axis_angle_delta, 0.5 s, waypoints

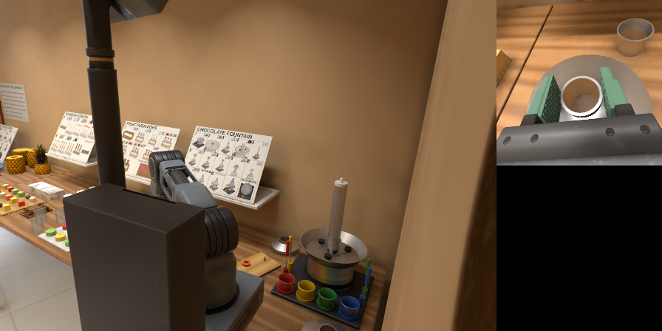R 452 393 69, 93 17 -34, 17 -98 -1, 51. Base. Camera -481 -359 727, 86 42 -28, 44 -90 4

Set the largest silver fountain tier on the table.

position: -0.1 -0.1 -0.6; rotation: -0.84 -0.54 -0.01 0.4; gripper: 4.1
base: 0.0 0.0 0.0
